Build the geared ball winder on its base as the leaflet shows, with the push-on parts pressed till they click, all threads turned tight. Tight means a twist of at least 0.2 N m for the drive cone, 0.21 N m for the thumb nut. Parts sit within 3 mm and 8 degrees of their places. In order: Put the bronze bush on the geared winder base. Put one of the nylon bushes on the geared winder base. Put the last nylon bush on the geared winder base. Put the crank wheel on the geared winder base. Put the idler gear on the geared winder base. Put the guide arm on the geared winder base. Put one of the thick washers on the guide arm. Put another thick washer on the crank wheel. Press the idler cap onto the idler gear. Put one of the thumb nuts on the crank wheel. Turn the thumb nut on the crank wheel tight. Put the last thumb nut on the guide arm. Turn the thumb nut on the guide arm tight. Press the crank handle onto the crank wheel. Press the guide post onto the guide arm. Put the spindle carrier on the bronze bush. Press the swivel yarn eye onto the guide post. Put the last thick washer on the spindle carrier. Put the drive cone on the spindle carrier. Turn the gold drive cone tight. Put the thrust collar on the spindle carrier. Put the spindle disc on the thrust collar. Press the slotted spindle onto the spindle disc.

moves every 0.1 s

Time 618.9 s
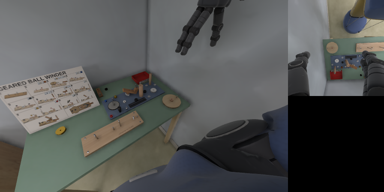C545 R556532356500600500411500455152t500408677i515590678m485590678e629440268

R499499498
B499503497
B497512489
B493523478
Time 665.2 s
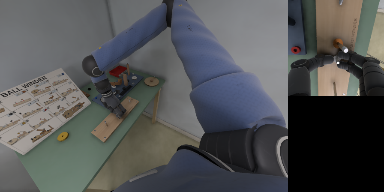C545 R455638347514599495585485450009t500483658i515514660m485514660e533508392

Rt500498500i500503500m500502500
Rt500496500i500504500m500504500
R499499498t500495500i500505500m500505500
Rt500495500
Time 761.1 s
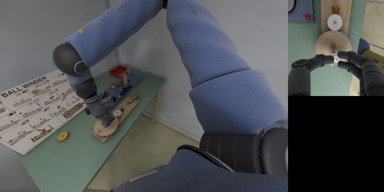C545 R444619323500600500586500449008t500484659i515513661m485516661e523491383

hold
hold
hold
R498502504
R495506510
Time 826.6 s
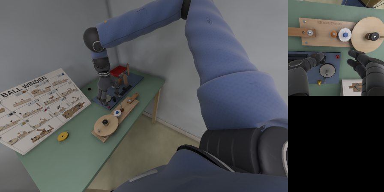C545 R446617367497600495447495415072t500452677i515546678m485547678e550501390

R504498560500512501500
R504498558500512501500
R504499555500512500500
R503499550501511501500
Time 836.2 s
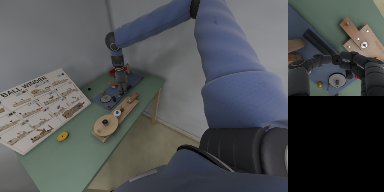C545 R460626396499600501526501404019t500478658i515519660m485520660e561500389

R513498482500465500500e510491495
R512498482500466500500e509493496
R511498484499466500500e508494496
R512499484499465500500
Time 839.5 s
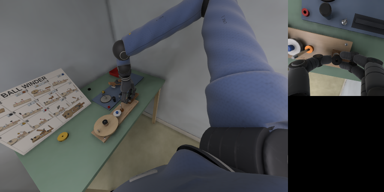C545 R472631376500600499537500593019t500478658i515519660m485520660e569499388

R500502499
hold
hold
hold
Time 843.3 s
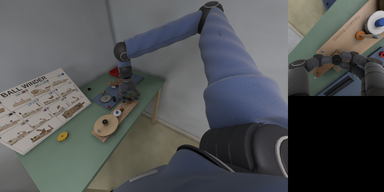C545 R473633376500600501402500478019t500478658i515519660m485520660e575516393

R500498499500550499500
R500498498500549499500e502505501
R500499498500549500500
R500498498500550500500e504507501
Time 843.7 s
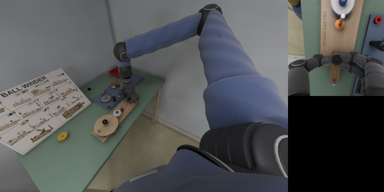C545 R473633376500600500417500556019t500478658i515519660m485520660e575518393

R500498498500540499500
R501498499500521499500
R501498499500506500500
hold
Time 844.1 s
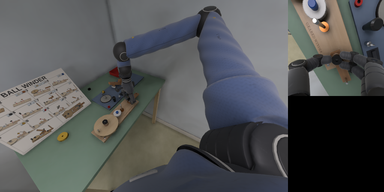C545 R473633376500600500444500583019t500478659i515519660m485520660e575519394

hold
R500499499500500500500
hold
hold
hold
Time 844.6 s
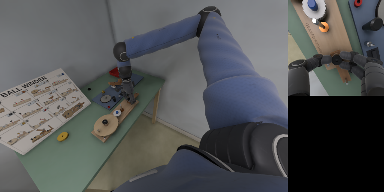C545 R473633376500600500445500583019t500478658i515519660m485520660e575519394

R500499499500500500500
hold
hold
hold
R500499499500500500500
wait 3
R500498499500498500500e501497499
R501498499500496500500t500502499i500498499m500498499e499491497
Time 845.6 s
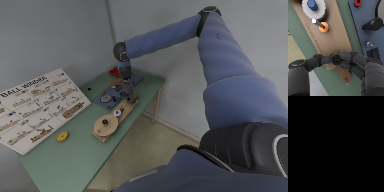C545 R473633376500600500445500583019t500478658i515519660m485520659e575519394

R501498499500494500500t500499500i500501500m500501500e501490497
R501498499500490500500t500498500i500502500m500502500e500490497
R501498499500475500500t500497500i500503500m500503500
R501499499500460500500t500497500m500503500e501494498
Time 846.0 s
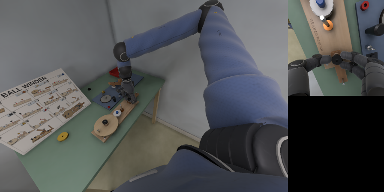C545 R473633376500600500434500575022t500476659i515521660m485521660e574514392

R500499500500453501500
R499498500500451501500t500499500i500501500e501495498
R500498500500452500500
R499499499500452500500e499495499
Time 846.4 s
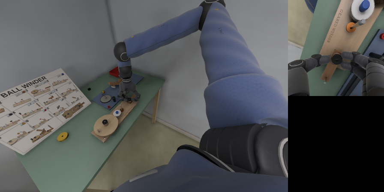C545 R474633376500600500400500508027t500474659i515523660m485524660e573511392

R499499499500452501500
R499498500501452501500i500501500e500495498
R499498500501452500500
R498498500500452500500e497494498
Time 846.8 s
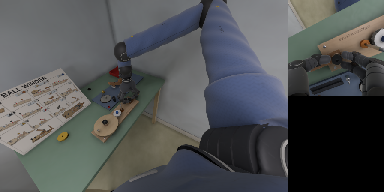C545 R473633377500600500420500441028t500474659i515524660m485524660e572509391

R498499499500452500500
R499499499500452501500
R499499499500453501500e504505501
R499499499500454501500
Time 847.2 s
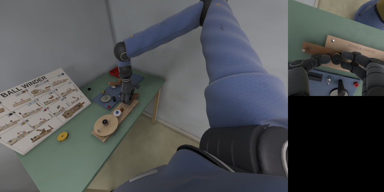C545 R473633377500600500477500403028t500474659i515524660m485524660e572507390

R499499499501453500500
R499498498501452500500e498495499
R498498498500452500500
R498498498500452501500e499494498
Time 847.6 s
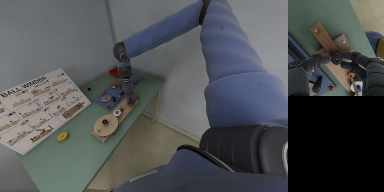C545 R472633377500600500546500411028t500474659i515524660m485524660e571506390

R499499498500452501500
R500499498501452501500
R500499498501452500500e499495498
R499498498500452500500
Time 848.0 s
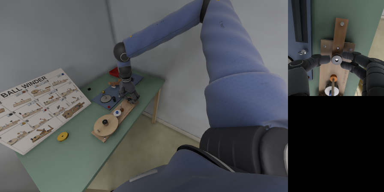C545 R472633376500600500593500463028t500474659i515524660m485524660e570503389

R499498497500452500500e498493498
R500499497500452501500
R500499498500452501500e500495498
R500499498500452500500
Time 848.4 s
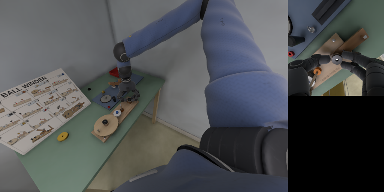C545 R472634376500600499595500532028t500474659i515524660m485524660e569500388

R500498498501452500500e497492497
R500498498500452501500
R501498499500452501500
R501499499500452500500e499494498
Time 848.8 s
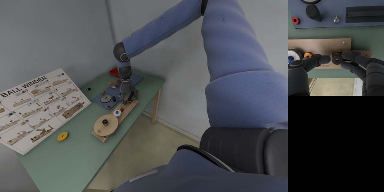C545 R473633376500600499558501581028t500474659i515524660m485524660e568497387

R501499499500452500500
R500498499500452500500e498492497
R500498499500466501500
hold
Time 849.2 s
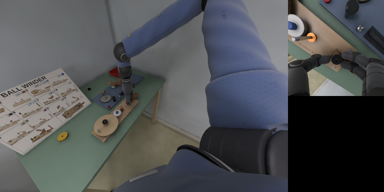C545 R473633376500600499489501599028t500474659i515524660m485524660e567493386

R500499499500497500500
hold
hold
R500498498501502500500t500502500i500498500m500499500
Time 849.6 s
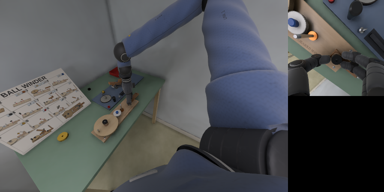C545 R473633376500600499486501599028t500474659i515524660m485524660e567493385

R500498498501503500500t500505500i500495500m500495500
R499499498500505500500t500505500
R499499499500510500500t500504500i500499500m500495500
R499499499500524500500t500499499i500499499m500500499
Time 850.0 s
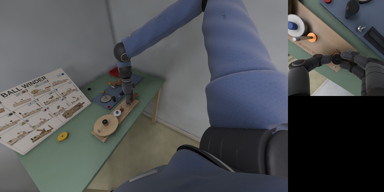C545 R473633376500600500492500600021t500478659i515522660m485521660e567494386

R499499498500539499500t500502497i500497498m500498498e502507503
R499500499500547499500t500505496i500494497m500496497
R498499499500548499500t500507497i500494498m500494498e503508504
R498498499500548500500t500506498
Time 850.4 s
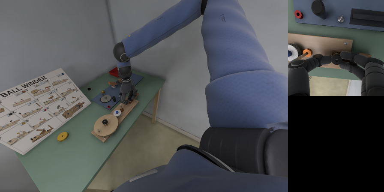C545 R473633376500600499555500583020t500478657i515520659m485520659e568497387

R499498499500548500500t500506498i500495498m500494498e505509503
R499499499500548500500t500506498i500494498
R499499500500549499500m500494498e503509503
R499499500500548499500
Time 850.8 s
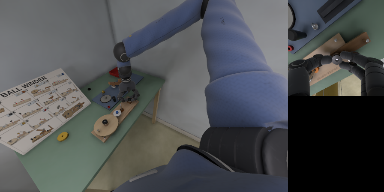C545 R472633376500600499596500527019t500479658i515520660m485520659e569500388

R499499500500548499500
R500499500500548500500e505509503
R500499500500548500500
R500499499500548499500
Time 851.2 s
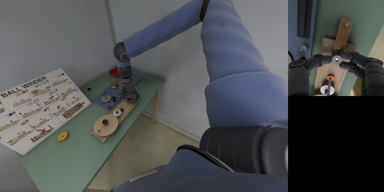C545 R472634376499600500591501458019t500478658i515520660m485520660e571503389

R500499499500549499500e503508502
R500499499500548499500
R500499499500548499500e505508503
R501499499500548500500
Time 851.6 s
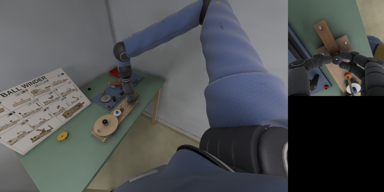C545 R472633377500600500541500409019t500478658i515520660m485519660e571506390

R501499499500548500500e504508502
R501499499500548499500
R501499499500548499500e502507502
R501499498500548499500
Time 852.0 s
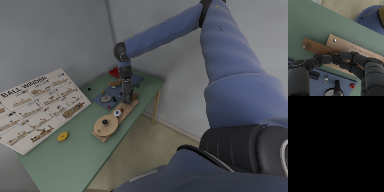C545 R473634377500600500471500404019t500479658i515520660m485519660e573509391

R501499498500548500500e504507501
R501499498500548500500
R501499498500548499500
R501499498500548499500e502508502
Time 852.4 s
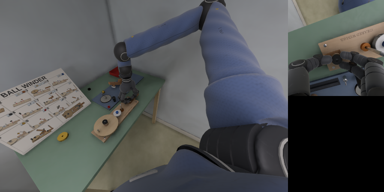C545 R473633377500600500416500446019t500478658i515520660m485519660e573512392

R500499497500549500500
R500499497500548500500e504508502
R500499497500548500500
R500499497500548499500e502507502
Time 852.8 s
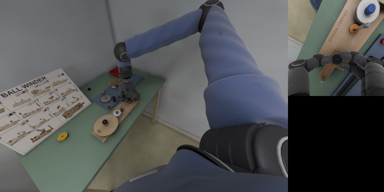C545 R473634376500600500401500515019t500479658i515520660m485519660e574514392

R500499497500548499500
R499499497500548500500e503507501
R499499497500547500500
R499499498500532500500
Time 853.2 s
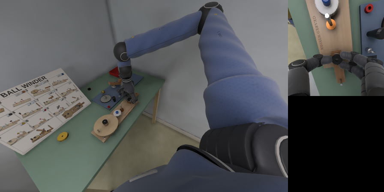C545 R473633376500600500428500569019t500479658i515520660m485519660e574516393

R499499498500514500500
hold
Rt500504498i500495498
Ri500496499m500496498
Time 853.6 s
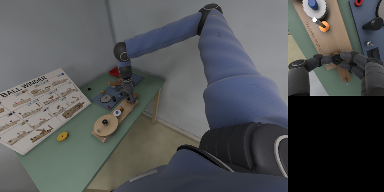C545 R473633376500600500444500583019t500478658i515520660m485519660e575517393

R500499498500499500500t500502499i500498499m500498499e501496499
R500499498500498500500t500499500i500501500m500501500e499489497
R500499499500495500500t500498500i500502500m500502500e498489497
R500499499500492500500t500497500i500503500m500503500e498490497
